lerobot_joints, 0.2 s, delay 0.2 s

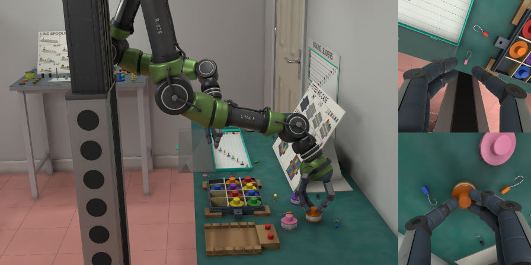R joints -4 2 75 -30 -46 -131, 516 -233 43, 0 0 -100, -86 50 0, 13, tips 0 -17 146, 12 14 147, -12 12 147. L joints -13 -34 118 37 -68 108, 254 117 125, -1 1 -100, 26 -97 -1, 20, tips 0 19 145, 12 -18 147, -12 -18 147. Torso joints 814. Base. Camera 173 -1568 721, 2 95 -32, 100 -3 -3
{"right_j1.pos": -3.6, "right_j2.pos": 2.0, "right_j3.pos": 74.5, "right_j4.pos": -29.9, "right_j5.pos": -45.8, "right_j6.pos": -130.9, "right_grip.pos": 10, "right_thumb_x.pos": 0.0, "right_thumb_y.pos": -17.3, "right_thumb_z.pos": 145.6, "right_index_x.pos": 11.5, "right_index_y.pos": 14.3, "right_index_z.pos": 147.4, "right_middle_x.pos": -11.5, "right_middle_y.pos": 11.6, "right_middle_z.pos": 146.9, "left_j1.pos": -13.1, "left_j2.pos": -33.7, "left_j3.pos": 117.5, "left_j4.pos": 37.5, "left_j5.pos": -67.7, "left_j6.pos": 108.5, "left_grip.pos": 16, "left_thumb_x.pos": 0.0, "left_thumb_y.pos": 19.3, "left_thumb_z.pos": 145.0, "left_index_x.pos": 11.5, "left_index_y.pos": -18.2, "left_index_z.pos": 146.8, "left_middle_x.pos": -11.5, "left_middle_y.pos": -18.2, "left_middle_z.pos": 146.5, "t1.pos": 814.2, "forward.pos": 0.0, "left.pos": 0.0, "turn_left.pos": 0.0}

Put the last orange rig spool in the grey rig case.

{"right_j1.pos": -12.5, "right_j2.pos": -12.2, "right_j3.pos": 96.5, "right_j4.pos": -31.1, "right_j5.pos": -56.5, "right_j6.pos": -126.9, "right_grip.pos": 0, "right_thumb_x.pos": 0.0, "right_thumb_y.pos": -4.4, "right_thumb_z.pos": 140.3, "right_index_x.pos": 11.5, "right_index_y.pos": 3.1, "right_index_z.pos": 143.1, "right_middle_x.pos": -11.5, "right_middle_y.pos": 3.9, "right_middle_z.pos": 143.5, "left_j1.pos": -12.7, "left_j2.pos": -33.7, "left_j3.pos": 117.8, "left_j4.pos": 37.1, "left_j5.pos": -68.3, "left_j6.pos": 108.3, "left_grip.pos": 16, "left_thumb_x.pos": 0.0, "left_thumb_y.pos": 18.5, "left_thumb_z.pos": 145.4, "left_index_x.pos": 11.5, "left_index_y.pos": -18.3, "left_index_z.pos": 146.8, "left_middle_x.pos": -11.5, "left_middle_y.pos": -17.5, "left_middle_z.pos": 146.5, "t1.pos": 814.2, "forward.pos": 0.0, "left.pos": 0.1, "turn_left.pos": 0.0}
